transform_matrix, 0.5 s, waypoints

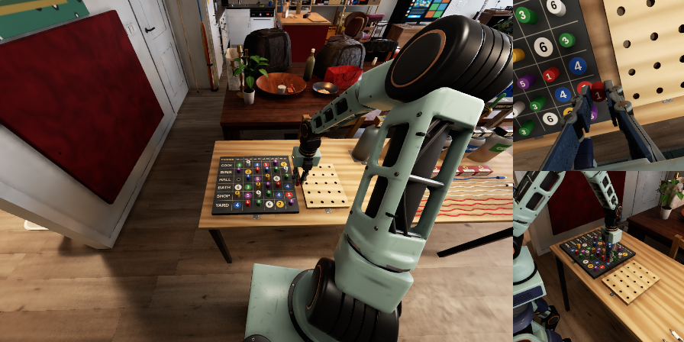R 484 11 912, -1 -1 -100, 15 -99 1, 21. Base. Camera -3 144 1535, 64 8 -77, 12 -99 0
matrix: 0.989 0.147 -0.008 0.484 0.147 -0.989 -0.007 0.011 -0.008 0.006 -1.000 0.912; gripper: 0.021
base: 0.000 0.000 0.000

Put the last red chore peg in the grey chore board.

matrix: 0.989 0.148 -0.004 0.511 0.148 -0.989 -0.003 0.207 -0.004 0.003 -1.000 0.912; gripper: 0.012
